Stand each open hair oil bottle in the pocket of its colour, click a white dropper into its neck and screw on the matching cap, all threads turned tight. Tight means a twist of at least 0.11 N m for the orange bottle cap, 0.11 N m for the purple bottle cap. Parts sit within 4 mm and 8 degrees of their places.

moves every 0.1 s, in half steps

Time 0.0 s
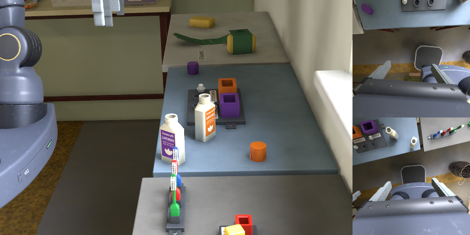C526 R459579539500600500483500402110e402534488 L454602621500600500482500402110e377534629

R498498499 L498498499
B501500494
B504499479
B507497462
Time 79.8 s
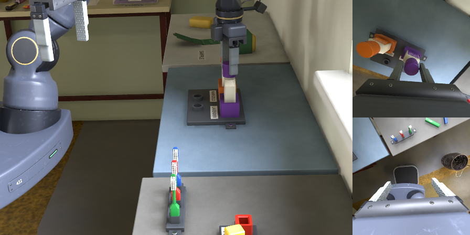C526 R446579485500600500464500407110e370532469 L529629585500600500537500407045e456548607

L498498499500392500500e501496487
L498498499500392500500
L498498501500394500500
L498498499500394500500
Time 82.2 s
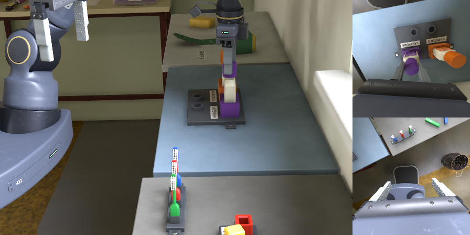C526 R446579485500600500464500407110e370532469 L529629585500600500529500596035e455545594

L496498501500558500500
L498498501500582500500
L498498499500598500500
L498500499499606498500
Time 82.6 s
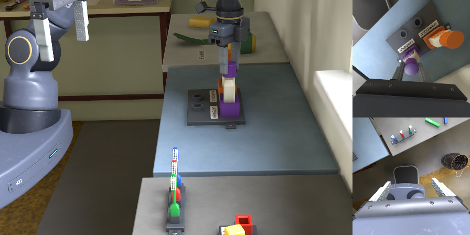C526 R446579485500600500464500407110e370532469 L529629585499600500577500564035e455546597

L498500501499606498500
L500500500500608500500
L500498500500608500500
L500498500499608498500
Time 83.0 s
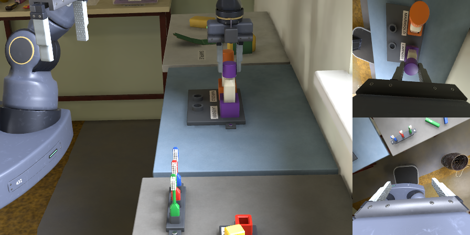C526 R446579485500600500464500407110e370532469 L529629585499600500599501489035e456547601

L498498501499610498500e503508526
L498498501500608500500
L498498501500608500500
L499500498499606498500
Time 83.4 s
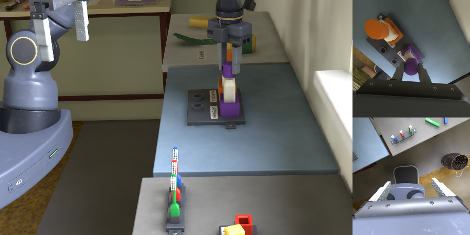C526 R446579485500600500464500407110e370532469 L529629585500600500560501420035e456548606

L498500499499608498500
L498498499500608500500
L498498501498606501500
L500500500498608501500
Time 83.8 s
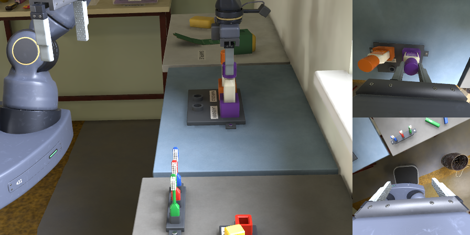C526 R446579485500600500464500407110e370532469 L529630586500600500482500402035e457550609

L499500498500606500500
L498500499500608500500
L498500499498606501500
L498500499498608501500e507514523
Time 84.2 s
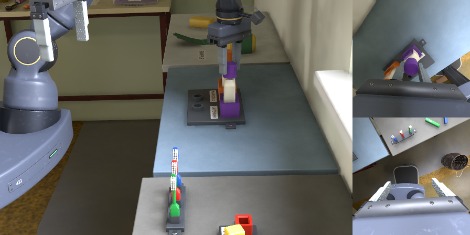C526 R446579485500600500464500407110e370532469 L529630586500600500422500437035e458551613

L498500499500608500500
L498500499500608500500
L498500499500606500500
L498500499498606501500
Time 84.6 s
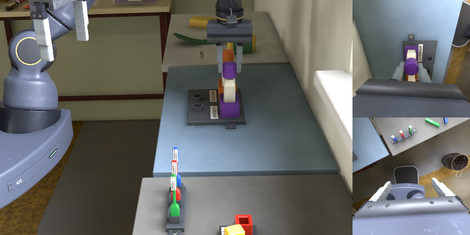C526 R446579485500600500464500407110e370532469 L529630585500600501401500514035e459554616

L498500501498608501500
L498500501500608500500
L498500499500608500500
L498500499500608500500e507518519
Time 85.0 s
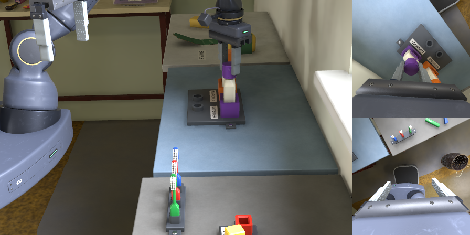C526 R446579485500600500464500407110e370532469 L529630585500600500442500581035e460556620

L498500501500606500500
L498500501500588500500
L498500501500570500510
L498498501500538500500
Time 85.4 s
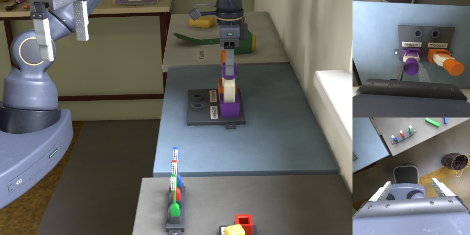C526 R446579485500600500464500407110e370532469 L529630585500600500516500599035e461559623

hold
hold
L498498499499500498500
hold
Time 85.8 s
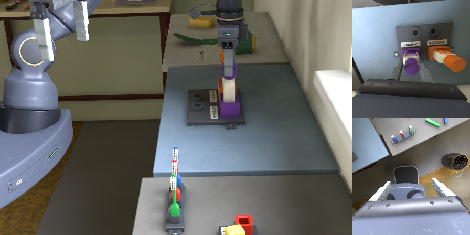C526 R446579485500600500464500407110e370532469 L529630585500600500521500598045e461559623

hold
hold
L498498501500472500500
L498498501500442500500
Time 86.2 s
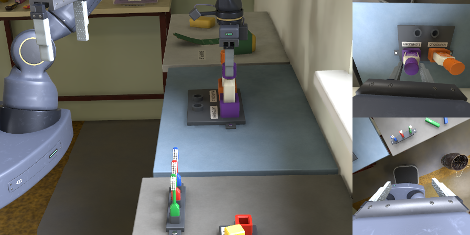C526 R446579485500600500464500407110e370532469 L529630586500600500507500600045e461559623

L498498499500418500500
L498498499500402500500
L498498499500394500500
L498498499500392500500e499492488
